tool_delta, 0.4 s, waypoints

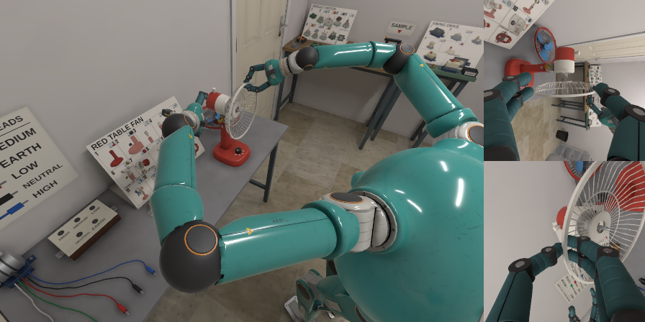R 33 412 828, -80 52 28, 33 79 -51, 0, tips 0 -7 144, 12 6 145, -12 8 146. L -122 417 629, 7 40 91, 27 -89 37, 89, tips 0 54 145, 12 -53 147, -12 -53 146. Base. Camera 796, 2 71 70, 100 -2 0

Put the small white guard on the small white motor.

R500498502501500500501t500522487i500476485m500476485 L500500500500500500501t500500500i500500500m500500500 B500500500
